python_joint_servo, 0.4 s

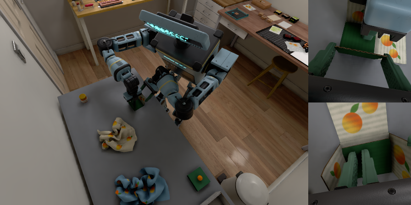R joints 123 32 -99 112 -93 82 5, 459 -112 23, 0 0 -100, -97 26 -1, 9. L joints 114 0 -101 126 31 -103 107, 394 -80 56, 72 -19 -67, -26 -96 0, 76. Torso joints 326. Base. Camera 861 331 930, -45 -31 -84, -62 79 5
right.servo_j([2.142, 0.566, -1.721, 1.955, -1.629, 1.435, 0.083])
right.gripper.move(0.009)
left.servo_j([1.985, 0.000, -1.760, 2.193, 0.549, -1.806, 1.875])
left.gripper.move(0.076)
torso.move(0.326)
base.move(0.000, 0.000, 0.000)

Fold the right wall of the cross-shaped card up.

right.servo_j([2.157, 0.852, -1.728, 2.128, -1.640, 1.444, -0.003])
right.gripper.move(0.010)
left.servo_j([1.980, 0.004, -1.766, 2.191, 0.544, -1.801, 1.876])
left.gripper.move(0.074)
torso.move(0.328)
